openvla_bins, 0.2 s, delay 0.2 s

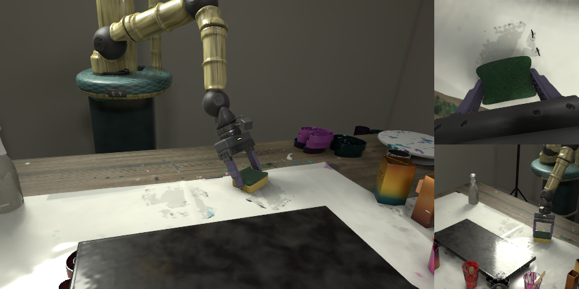R 88 89 799, 41 91 -4, -65 26 -72, 79. Camera 402, 4 -93 -38

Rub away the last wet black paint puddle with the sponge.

130 137 108 128 128 128 182
